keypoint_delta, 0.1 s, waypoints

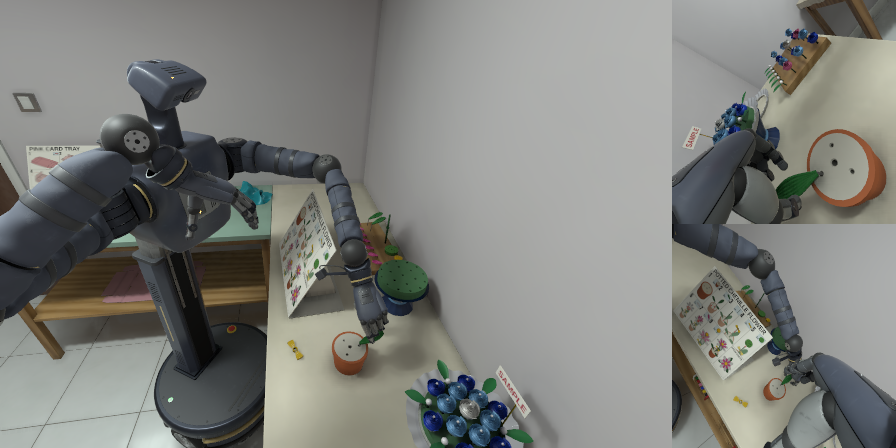R -218 340 512, 0 100 0, 84 0 54, 96, tips 15 -12 123, 21 106 124, 4 106 125, -13 107 122, -28 104 102. L 124 680 534, 26 96 -2, -14 6 99, 20, tips 15 -22 124, 15 -72 126, 6 -43 74, -10 -40 66, -22 -39 59. Base. Camera 802, 2 53 85, 100 -5 0

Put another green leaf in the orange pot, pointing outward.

R500499500500501502501501501t500500500 L508456519500500501500500501t500500500i500500500m500500500r500500500l500500499 B500500500
